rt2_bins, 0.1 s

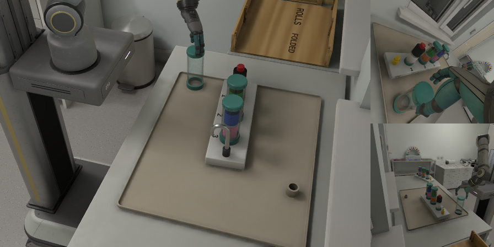R 383 173 162, 0 0 -100, 50 -87 0, 63, tips 13 1 105, 20 77 106, 5 77 105. Base. Camera 680 -951 969, -20 68 -70, 96 28 0

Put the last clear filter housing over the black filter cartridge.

0 128 128 122 128 128 128 81 128 129 128 128 127 128 128 127 128 128 128 128
